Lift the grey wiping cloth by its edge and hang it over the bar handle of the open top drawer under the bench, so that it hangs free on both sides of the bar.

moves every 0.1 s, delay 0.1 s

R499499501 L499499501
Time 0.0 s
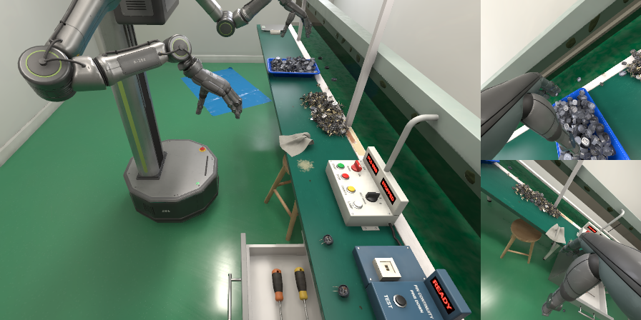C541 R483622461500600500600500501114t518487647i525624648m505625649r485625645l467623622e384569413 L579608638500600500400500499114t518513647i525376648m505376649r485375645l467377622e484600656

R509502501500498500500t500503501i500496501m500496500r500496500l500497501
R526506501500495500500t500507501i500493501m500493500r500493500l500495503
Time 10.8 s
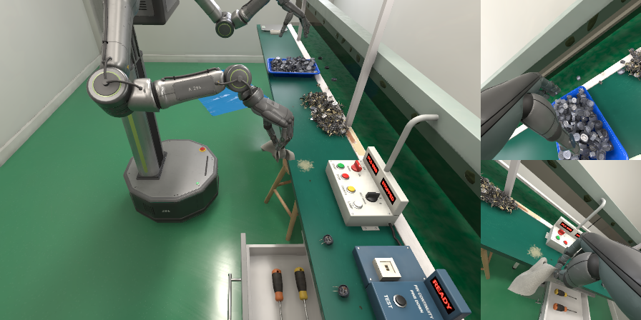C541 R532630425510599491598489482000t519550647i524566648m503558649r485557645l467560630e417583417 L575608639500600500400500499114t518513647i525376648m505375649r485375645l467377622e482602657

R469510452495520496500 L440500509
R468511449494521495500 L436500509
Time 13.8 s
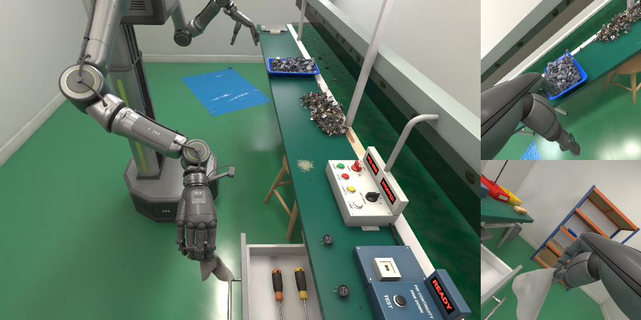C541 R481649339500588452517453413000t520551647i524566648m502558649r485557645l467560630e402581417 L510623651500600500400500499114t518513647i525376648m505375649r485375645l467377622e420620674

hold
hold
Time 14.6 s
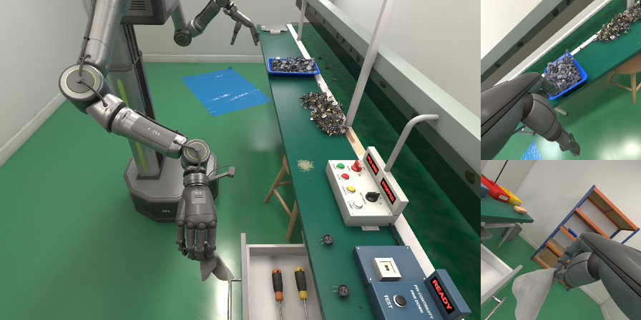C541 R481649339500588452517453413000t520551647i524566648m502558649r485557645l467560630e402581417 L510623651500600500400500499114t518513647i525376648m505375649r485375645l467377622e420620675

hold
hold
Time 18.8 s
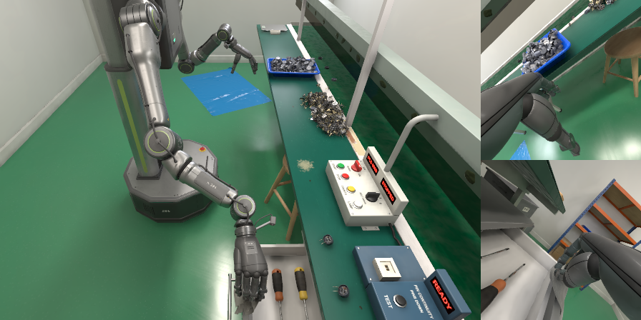C541 R515700336500588452518453414000t520551647i524566648m502558649r485557645l467560630e440632427 L510666651500600500400500499114t518513647i525376648m505375649r485375645l467377622e420662675

R468505500
R462505499
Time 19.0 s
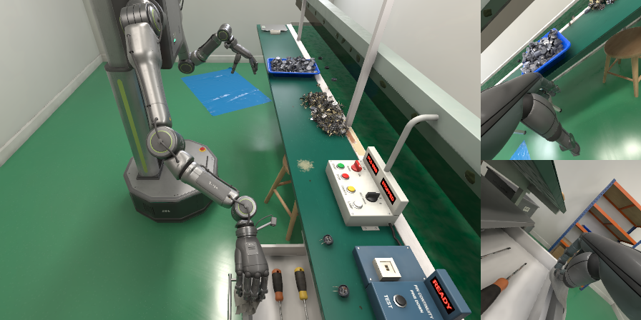C541 R513701336500588452518453414000t520551647i524566648m502558649r485557645l467560630e441633427 L510666651500600500400500499114t518513647i525376648m505375649r485375645l467377622e420662675

R464508500
R470514500
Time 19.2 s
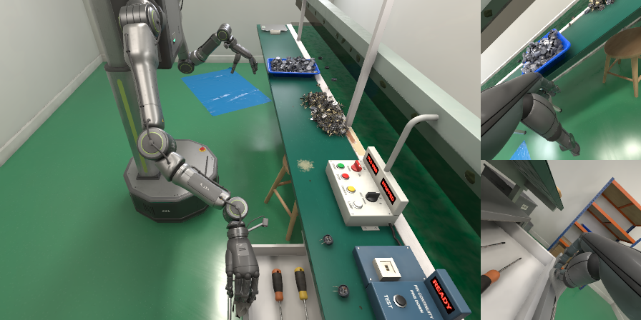C541 R507702336500588452518453414000t520551647i524566648m502558649r485557645l467560630e435633426 L510665651500600500400500499114t518513647i525376648m505375649r485375645l467377622e420662675

R476519500
R480524500
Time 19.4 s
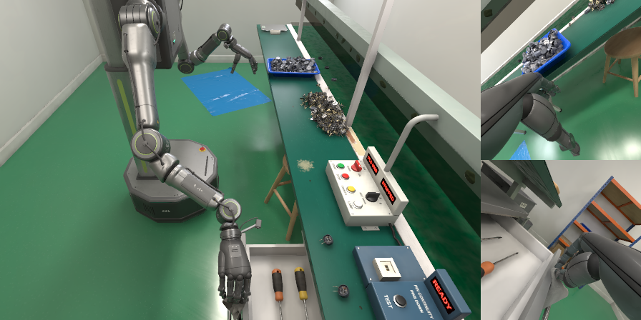C541 R502704336501588452518452414000t520552647i524567648m502558649r485557645l467560630e430634426 L510666651500600500400500499114t518513647i525376648m505375649r485375645l467377622e420662675

R482525500
R482522500
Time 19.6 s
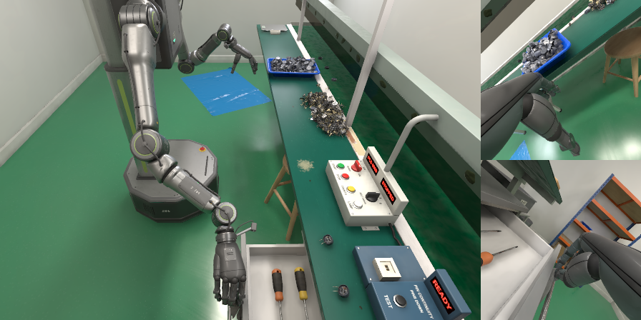C541 R499709336500588452518453414000t520552647i524567648m502558649r485557645l467560630e429635427 L510666651500600500400500499114t518513647i525376648m505375649r485375645l467377622e420662675

R479517500
R477514501
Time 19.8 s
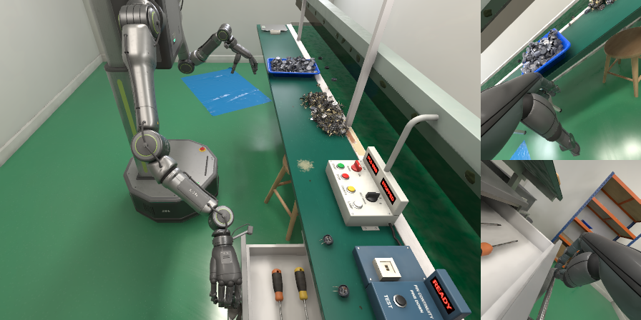C541 R496713336500588452518453414000t520552647i524567648m502558649r485557645l467560630e429637428 L510666651500600500400500499114t518513647i525376648m505375649r485375645l467377622e420662674

R477514501
R479515501
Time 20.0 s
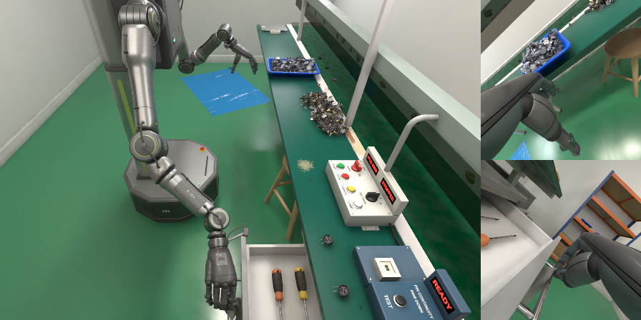C541 R492715336500588452518453414000t520552647i524567648m502558649r485557645l467560630e427637428 L510666651500600500400500499114t518513647i525376648m505375649r485375645l467377622e420662674

R483516500
R486516500
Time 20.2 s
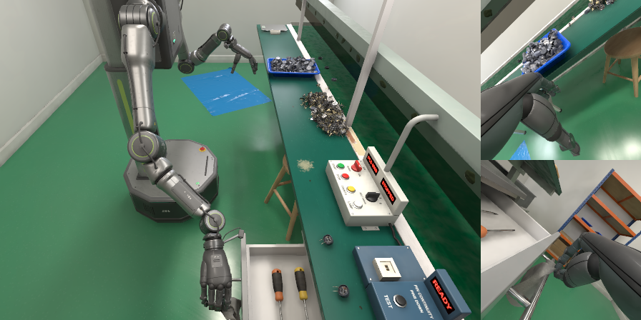C541 R489718336500588452518453414000t520552647i524567648m502558649r485557645l467560630e425638429 L510666651500600500400500499114t518513647i525376648m505375649r485375645l467377622e420662674

R489516500
R491515501
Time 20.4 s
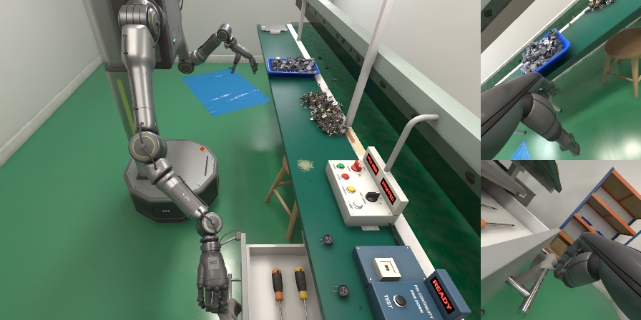C541 R486721336500588452518453414000t520552647i524567648m502558649r485557645l467560630e425639430 L510666651500600500400500499114t518513647i525376648m505375649r485375645l467377622e420662674

R494511501
hold
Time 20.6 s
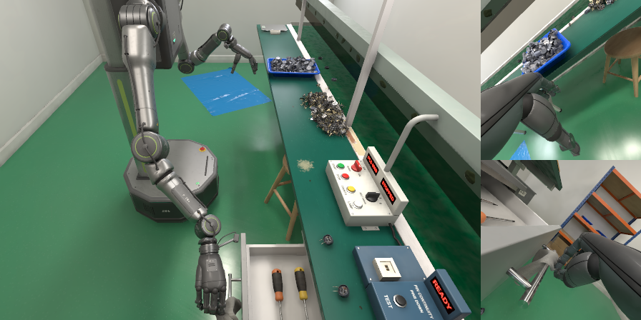C541 R485724336500588452518453414000t520552647i524567648m502558649r485557645l467560630e427640431 L510666651500600500400500499114t518513647i525376648m505375649r485375645l467377622e420662674

hold
hold
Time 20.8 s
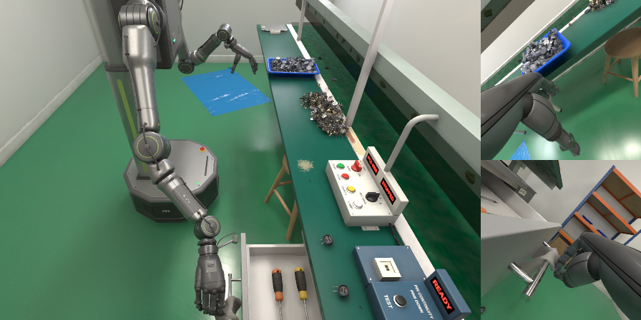C541 R485725336500588452519453414000t520552647i524567648m502558649r485557645l467560630e428640432 L510666651500600500400500499114t518513647i525376648m505375649r485375645l467377622e420662674

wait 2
Rt503530485i500485494m503492496
Rt501514495i500503502m504488488r501497497l501499499
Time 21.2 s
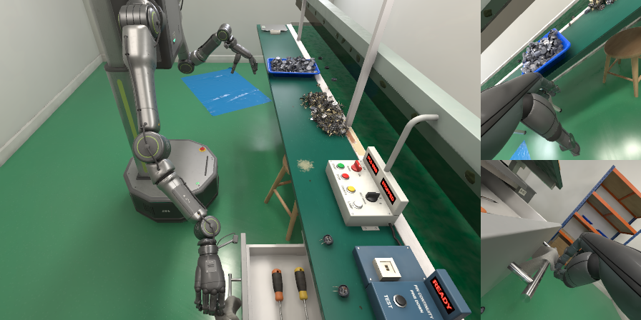C541 R485725336500588452518453414000t520552647i524567648m502558649r485557645l467560630e428640432 L510666651500600500400500499114t518513647i525376648m505375649r485375645l467377622e420662674

Rt498479504i497529504m505482466r504485479l507490492
Rt498454504i495549501m504488448r504483454l512481471
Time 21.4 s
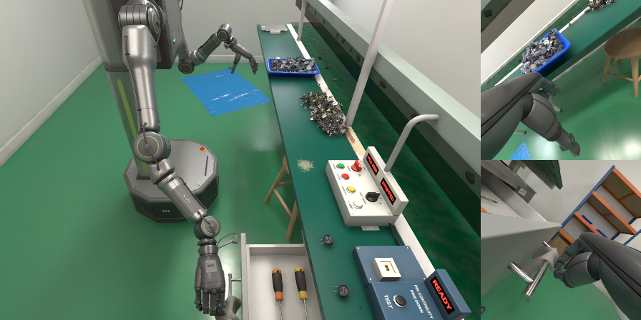C541 R485725336500588452518453414000t521552647i525568649m503558649r486556644l467560630e428640432 L510666651500600500400500499114t518513647i525376648m505375649r485375645l467377622e420662674

Rt497446503i495545497m501502456r502495447l508486452
Rt498462498i496527495m500509475r499507462l500499456
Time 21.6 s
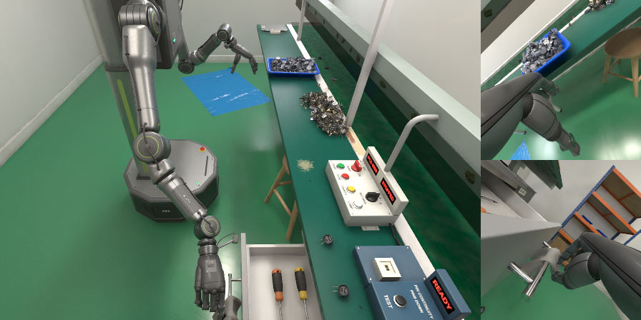C541 R485725336500588452518453414020t521532651i522597653m508542614r490540618l476547617e428640432 L510666651500600500400500499114t518513647i525376648m505375649r485375645l467377622e420662674

Rt499475495l497506475
Rm500502497l499504491
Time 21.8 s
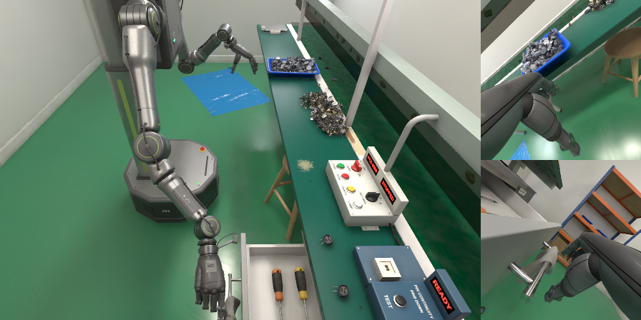C541 R485725336500588452518453414067t519501650i519621649m507549592r489544584l477542580e428640432 L510666651500600500400500499114t518513647i525376648m505375649r485375645l467377622e420662674

Rr499501498l500501497
hold
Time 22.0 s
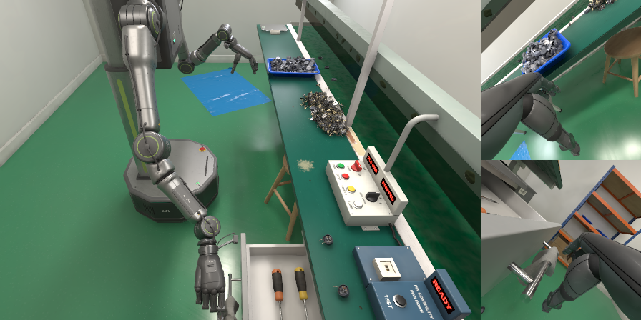C541 R485725336500588452518453414080t518489648i518622648m508551589r489547580l475546573e428640432 L510666651500600500400500499114t518513647i525376648m505375649r485375645l467377622e420662674

hold
hold
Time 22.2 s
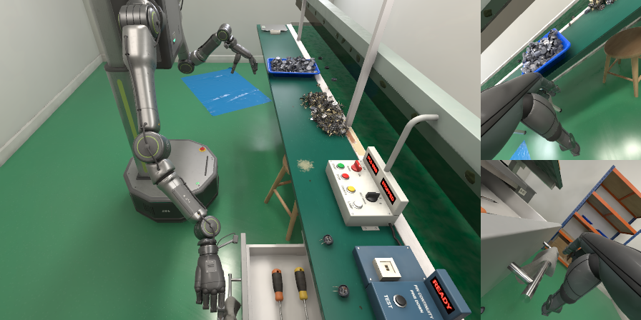C541 R485725336500588452518453414082t518487647i518622648m508551589r488548579l475546571e428640432 L510666651500600500400500499114t518513647i525376648m505375649r485375645l467377622e420662674

hold
hold
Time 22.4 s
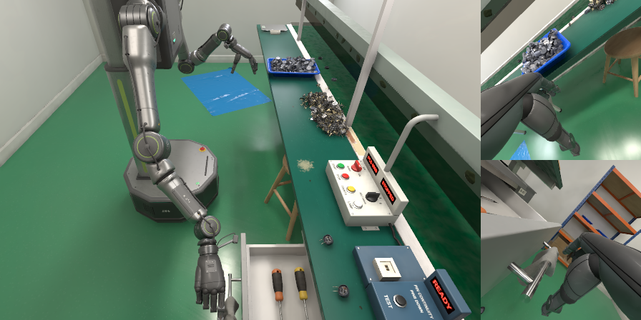C541 R485725336500588452518453414082t518487647i518622648m507551589r488548579l475546571e428640432 L510666651500600500400500499114t518513647i525376648m505375649r485375645l467377622e420662674

hold
hold
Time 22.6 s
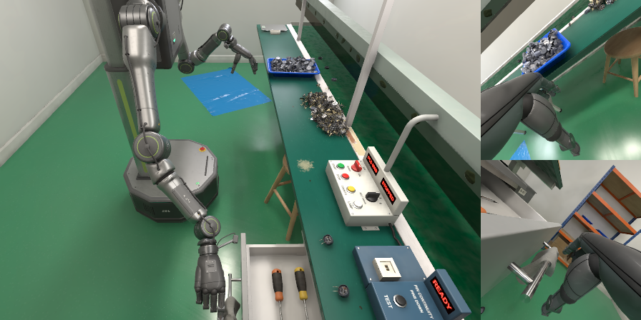C541 R485725336500588452518453414082t518487647i518622648m507551589r488548579l475546571e428640432 L510666651500600500400500499114t518513647i525376648m505375649r485375645l467377622e420662674

hold
hold
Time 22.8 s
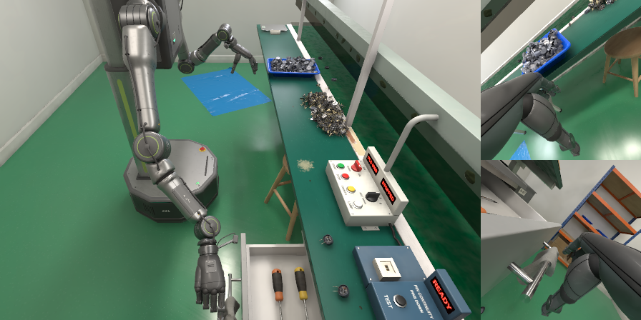C541 R485725336500588452518453414082t518487647i518622648m507551589r488548579l475546571e428640432 L510666651500600500400500499114t518513647i525376648m505375649r485375645l467377622e420662674

hold
hold
